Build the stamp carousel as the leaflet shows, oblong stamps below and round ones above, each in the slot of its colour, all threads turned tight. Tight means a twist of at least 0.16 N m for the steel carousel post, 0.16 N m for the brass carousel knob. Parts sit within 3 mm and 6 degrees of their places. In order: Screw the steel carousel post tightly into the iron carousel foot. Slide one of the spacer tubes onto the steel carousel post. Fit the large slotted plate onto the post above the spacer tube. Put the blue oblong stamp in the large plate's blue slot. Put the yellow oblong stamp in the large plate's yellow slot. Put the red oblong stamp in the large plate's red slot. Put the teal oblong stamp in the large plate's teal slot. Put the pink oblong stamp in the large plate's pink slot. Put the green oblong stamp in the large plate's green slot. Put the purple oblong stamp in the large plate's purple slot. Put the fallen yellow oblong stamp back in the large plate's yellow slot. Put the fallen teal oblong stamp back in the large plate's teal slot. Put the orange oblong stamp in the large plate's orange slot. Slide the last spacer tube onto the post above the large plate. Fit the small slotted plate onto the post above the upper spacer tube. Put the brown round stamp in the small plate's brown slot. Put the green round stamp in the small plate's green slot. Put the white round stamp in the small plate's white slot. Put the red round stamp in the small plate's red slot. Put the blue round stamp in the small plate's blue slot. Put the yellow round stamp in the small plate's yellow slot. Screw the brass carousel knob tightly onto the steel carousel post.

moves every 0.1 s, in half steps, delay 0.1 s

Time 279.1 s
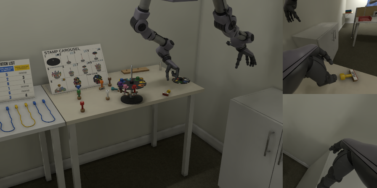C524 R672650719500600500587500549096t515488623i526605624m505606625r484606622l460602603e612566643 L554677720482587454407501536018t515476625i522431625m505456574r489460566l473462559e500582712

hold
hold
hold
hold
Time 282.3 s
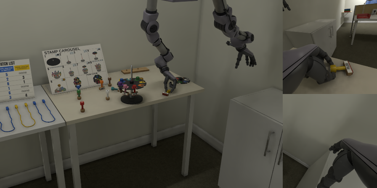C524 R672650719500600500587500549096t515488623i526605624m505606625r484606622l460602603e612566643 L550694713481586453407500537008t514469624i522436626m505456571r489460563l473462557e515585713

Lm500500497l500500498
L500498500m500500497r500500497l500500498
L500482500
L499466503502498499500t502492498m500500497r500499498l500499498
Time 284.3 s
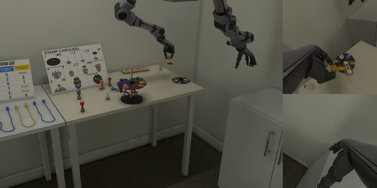C524 R672650719500600500587500549096t515488623i526605624m505606625r484606622l460602603e612566643 L552651769500600493408497460009t514469625i522436626m505455564r488458558l472461552e472564721

L501484528508488502500
hold
L498500501t503492498
hold
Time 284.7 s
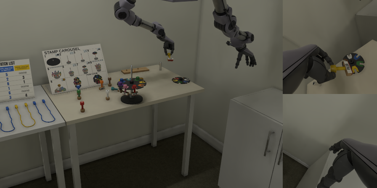C524 R672650719500600500587500549096t515488623i526605624m505606625r484606622l460602603e612566643 L553647776500600500413500451009t514469625i522436626m505455564r488458558l472461552e471564723

B499499500
B500492500
B500479500
B501463500
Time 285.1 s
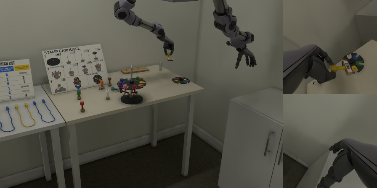C524 R672650717500600500587500549096t515488623i526605624m505606625r484606622l460602603e612566642 L553647775500600500413500451009t516469625i522435626m505455564r488458558l472461552e472563721

B500451499
B500444499
B501441499
B501443500
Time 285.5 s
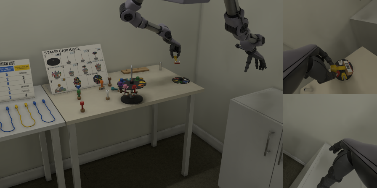C524 R683650698500600500587500549096t515488623i526605624m505606625r484606622l460602603e621566626 L564647756500600500413500452009t516469625i522435626m505455564r488458558l472461552e481563705

B501452500
B500463500
B500476500
L499500503 B500491500
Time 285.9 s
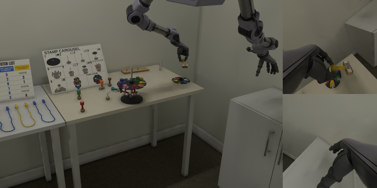C524 R693650681500600500587500549096t515488623i526605624m505606625r484606622l460602603e632566607 L574647738500600500413500452009t516469625i522435626m505455564r488458558l472461552e492563687

hold
hold
hold
hold
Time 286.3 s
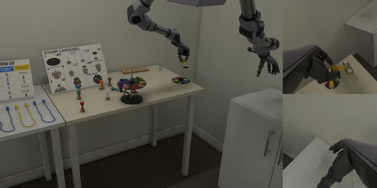C524 R693650681500600500587500549096t515488623i526605624m505606625r484606622l460602603e633566605 L574647738500600500413500452009t516469625i522435626m505455564r488458558l472461552e493564685

hold
L489504490503492505500t500491498
L477506479506484510500
L468510466510478515500
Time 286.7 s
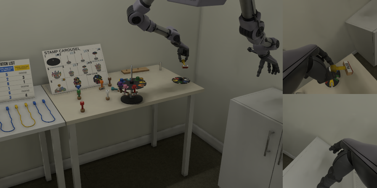C524 R694650681500600500587500549096t515488623i526605624m505606625r484606622l460602603e633566605 L573648737497600501414498448009t515469625i522435626m505455564r488458558l472461552e493564683

L463512464513474520500
L462514463513472520500
L459514462513472520500
L460512464513472520500
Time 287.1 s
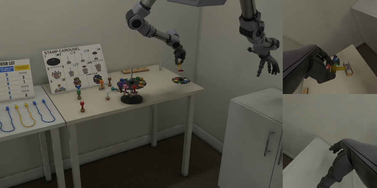C524 R694650680500600500587500549096t515488623i526605624m505606625r484606622l460602603e633566605 L564650730483598508427493433008t514469625i522435626m505455564r488458558l472461552e493568670

L460514464514470522500t503492498
L459514462512472523500
L460514464511472521500
L460514464513472520500
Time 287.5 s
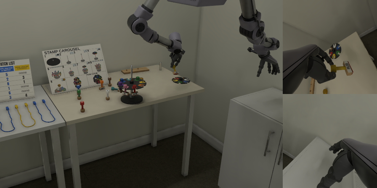C524 R694650680500600500587500549096t515488623i526605624m505606625r484606622l460602603e633566605 L555653722466593511444490418009t515469625i522435626m505455564r488458558l472461552e496571655

L462514463514472522500
L460514464514472522500
L461514465513472520500
L461514465511472521500
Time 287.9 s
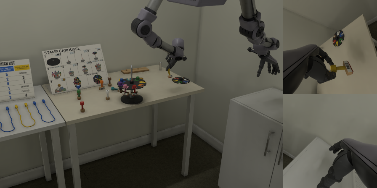C524 R694650680500600500587500549096t515488623i526605624m505606625r484606622l460602603e633566605 L546655714450586512464492407009t515469625i522435626m505455564r488458558l472461552e502574644

L460514464511470521500
L459514465513472520500
L460514467513472520500
L460514467511472521500
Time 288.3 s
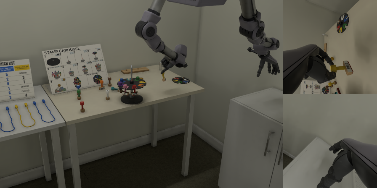C524 R694650680500600500587500549096t515488623i526605624m505606625r484606622l460602603e633566605 L538658707437578508483496402009t515469625i522435626m505455564r488458558l472461552e508576638

L461514465511472521500
L459516465511470521500
L460514467513472520500
L460514467513472520500
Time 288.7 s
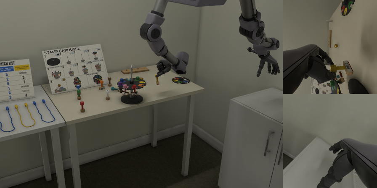C524 R693650680500600500587500549096t515488623i526605624m505606625r484606622l460602603e633566605 L527661699424565498507505400009t515469625i522435626m505455564r488458558l472461552e514578637

L460514467511472521500
L467512474509476518500
L476508482509482513500
L486504490
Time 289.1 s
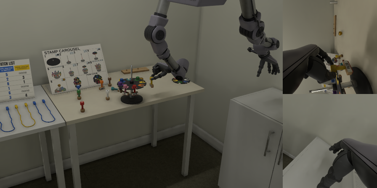C524 R694650680500600500587500549096t515488623i526605624m505606625r484606622l460602603e633566605 L519663692417555489523516404009t515469625i522435626m505455564r488458558l472461552e520581638

hold
hold
L500500500
L497500499
L484498494
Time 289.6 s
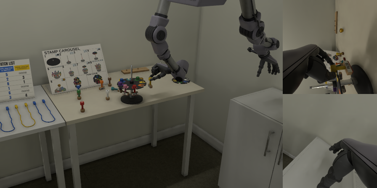C524 R693650680500600500587500549096t515488623i526605624m505606625r484606622l460602603e633566605 L518663691417554488525517405009t515469625i522435626m505455564r488458558l472461552e521581639

L470498491502502499500
L466498488503504498500
L470500491
L476502492
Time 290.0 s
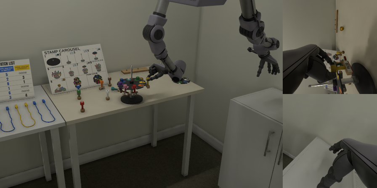C524 R693650680500600500587500549096t515488623i526605624m505606625r484606622l460602603e633566605 L513663689417555489524518405009t515469625i522435626m505455564r488458558l472461552e517580637

L477502493t500492497
L477502493
L477504493
L486506497
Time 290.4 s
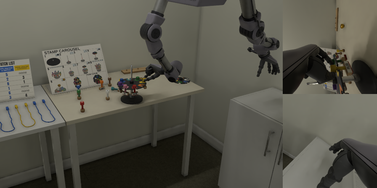C524 R694650680500600500587500549096t515488623i526605624m505606625r484606622l460602603e633566605 L509663688417555490524518405009t515469625i522436626m505455564r488458558l472461552e514578636

L494508499
L500506500
Lt502492499
L500502500
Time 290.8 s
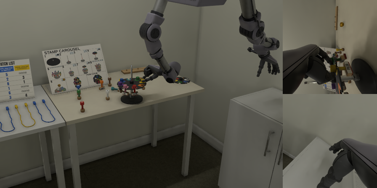C524 R694650680500600500587500549096t515488623i526605624m505606625r484606622l460602603e633566605 L506664687417555490524518405008t514469624i522436626m505455564r488458558l472461552e513578637

hold
L500502500
Lt502494498i499507498
Lt501498499i500502499
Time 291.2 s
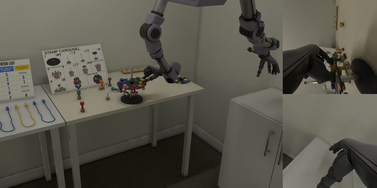C524 R693650680500600500587500549096t515488623i526605624m505606625r484606622l460602603e633566605 L506665687417555490524518405009t514469625i522436626m505455564r488458558l472461552e514578637

Lt500501500i500499500
hold
Lt500501500i500499500
Lt500501500i500499500
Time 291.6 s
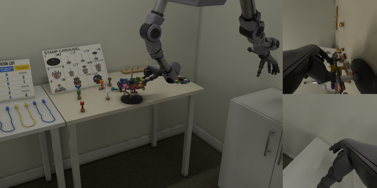C524 R693650680500600500587500549096t515488623i526605624m505606625r484606622l460602603e633566605 L506665687417555490524518405011t514471625i522434626m505455564r488458558l472461552e514578637

Lt500503500i500497500
Lt500506500i500495500m500501503r500501502l500501502
Li500496500m500501505r500501505l500501504
Li500498499m500500506r500501506l500501505
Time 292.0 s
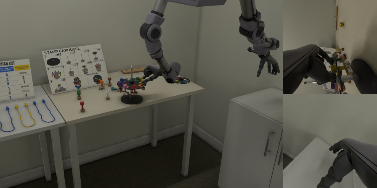C524 R693650680500600500587500549096t515488623i526605624m505606625r484606622l460602603e633566605 L506665687417555490524518405015t514473625i522431626m505455565r488458558l473461553e514578637

Li500500499m500500506r500501505l500501505
Lt501500500m500500505r500501504
Li500501500
hold
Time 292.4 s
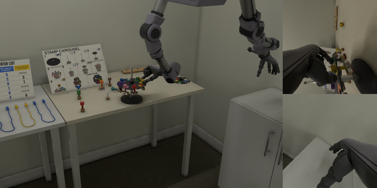C524 R693650680500600500587500549096t515488623i526605624m505606625r484606622l460602603e633566605 L506665687417555490524518405019t514477625i523430625m505456572r489460564l473462559e514578637

hold
L518486503
L537474505
L556470509
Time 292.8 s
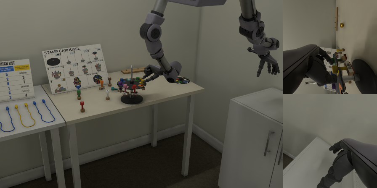C524 R693650680500600500587500549096t515488623i526605624m505606625r484606622l460602603e633566605 L508663688417555490524518405018t515477625i522431626m505456574r489460566l473463559e514578636

L564472511
L574474519497508495500
L578480526491518487500
L573484532488526481500
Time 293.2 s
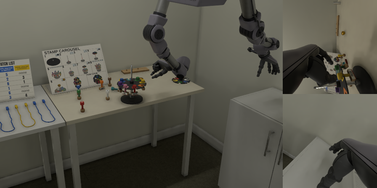C524 R694650680500600500587500549096t515488623i526605624m505606625r484606622l460602603e633566605 L521658690418556491522517404018t515477625i522431626m505456574r489460566l473463559e518579635

L568488535487530480500
L566490536487532480500
L565490535487530480500
L568490535486530478500
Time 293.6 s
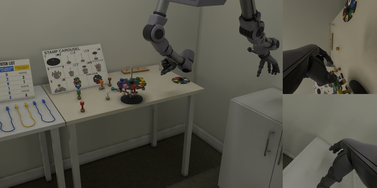C524 R693650680500600500587500549096t515488623i526605624m505606625r484606622l460602603e633566605 L538655699427568503500505400018t515477625i522431626m505456574r489460566l473463559e518579633

L566490536486532478500
L566488536488532477500
L566488536488530477500
L566490536486530478500
